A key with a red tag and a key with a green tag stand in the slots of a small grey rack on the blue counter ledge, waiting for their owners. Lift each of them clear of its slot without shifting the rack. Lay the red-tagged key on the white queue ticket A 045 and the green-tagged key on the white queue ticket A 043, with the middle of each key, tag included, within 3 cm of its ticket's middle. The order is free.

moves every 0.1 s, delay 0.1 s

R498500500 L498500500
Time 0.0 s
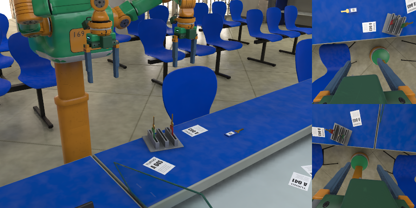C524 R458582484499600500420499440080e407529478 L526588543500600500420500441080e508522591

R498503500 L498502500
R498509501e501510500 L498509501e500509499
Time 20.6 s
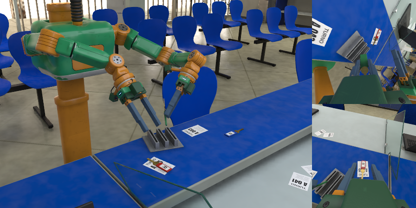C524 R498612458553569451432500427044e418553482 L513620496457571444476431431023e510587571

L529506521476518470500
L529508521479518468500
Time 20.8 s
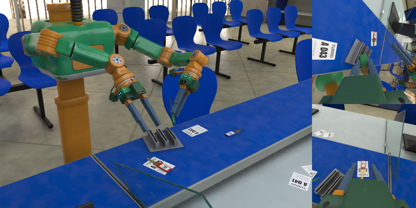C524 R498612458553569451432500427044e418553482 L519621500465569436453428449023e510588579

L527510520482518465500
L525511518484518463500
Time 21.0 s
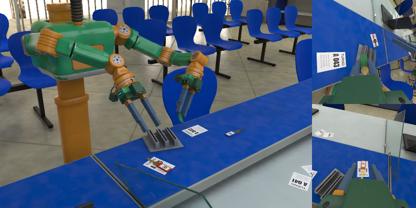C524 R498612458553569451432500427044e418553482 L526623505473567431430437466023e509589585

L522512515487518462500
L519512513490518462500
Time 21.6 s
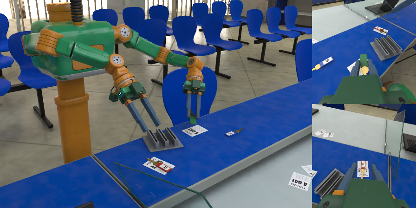C524 R498612458553569451432500427044e418553482 L536630511494565424400492502023e506591595

L500507501499502494500
hold
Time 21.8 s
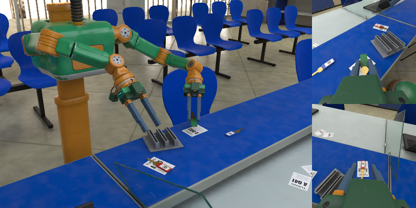C524 R498612458553569450432500427044e418553482 L536632511495564424400499505023e506593595

hold
hold
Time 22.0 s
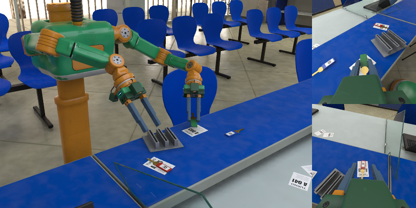C524 R498612458553569450432500427044e418553482 L536632511496565424400500505023e505593596

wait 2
L498499500
L497498500
hold
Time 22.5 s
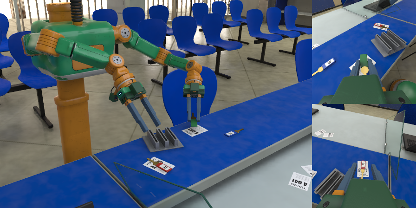C524 R498612458553569450432500427044e418553482 L536632511496565424400500505023e505593596

L498499501
hold
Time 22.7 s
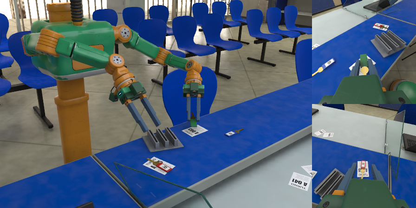C524 R498612458553569450432500427044e418553482 L536632511496564424400500505023e505593596

hold
L500504495500501500500
L502508490
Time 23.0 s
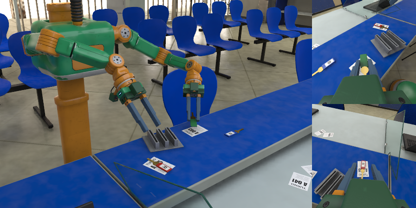C524 R498612458553569450432500427044e418553482 L536632511496565424400500505023e505593595

L503512489
L502515492
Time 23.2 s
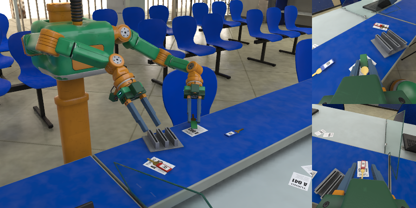C524 R498612458553569450432500427044e418553482 L537634508495564424400500506023e505595591

L500513496
L499508499
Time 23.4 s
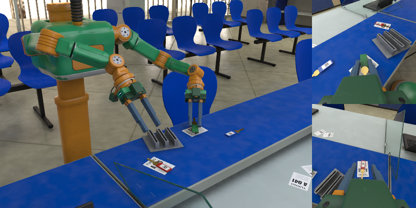C524 R498612458553569450432500427044e418553482 L538638507495564424400500506023e505596589

L498504501
L498502501501500500521
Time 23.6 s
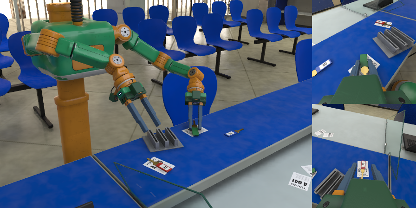C524 R498612458553569450432500427044e418553482 L538639507496564424400500506023e505596589

hold
L499500500500500500500
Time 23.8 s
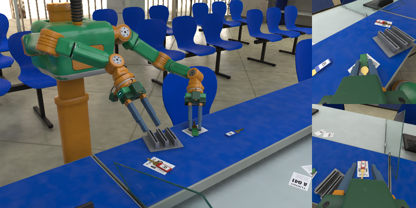C524 R498612458553569450432500427044e418553482 L538640507495565424400500506042e505596589

hold
hold
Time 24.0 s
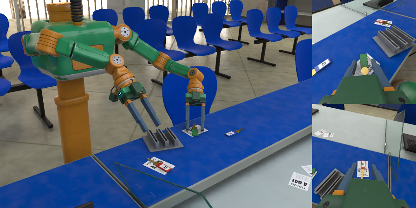C524 R498612458553569450432500427044e418553482 L538640507495565424400500506044e505597589

hold
L498493503
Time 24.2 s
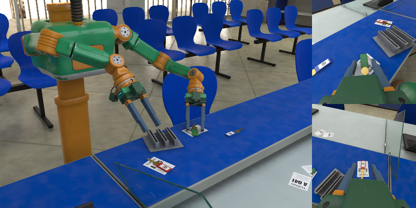C524 R498612458553569450432500427044e418553482 L538640507495565424400500506044e505597589

L499486506
L500479510
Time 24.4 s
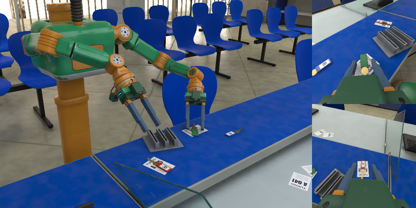C524 R498612458553569450432500427044e418553482 L538638507495565424400500506044e505596589

L500474512500500500536
L499468515
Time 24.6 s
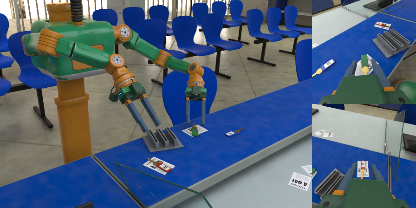C524 R498612458553569450432500427044e418553482 L538632510496565424400500506045e506593593

L500463515
L500464515
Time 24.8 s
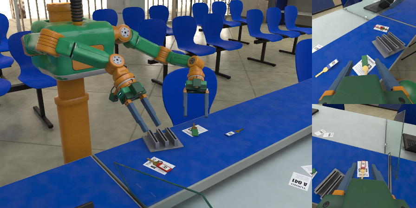C524 R498612458553569450432500427044e418553482 L538624513496565424400500506080e507589597

L499467513
L499474510
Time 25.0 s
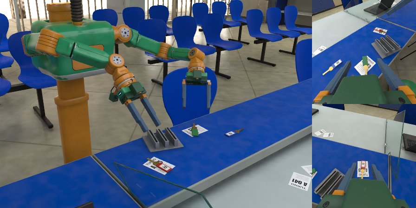C524 R498612458553569450432500427044e418553482 L538618516496565424400500506080e508585600

L499480507e502488506
L499488504499500500500
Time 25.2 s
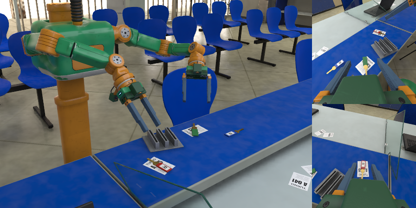C524 R498612458553569450432500427044e418553482 L538613518495565424400500506080e508583601

hold
hold
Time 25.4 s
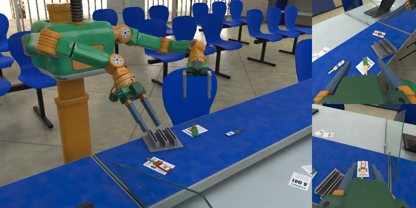C524 R498612458553569450432500427044e418553482 L538612518496565424400500506080e508582602

hold
hold
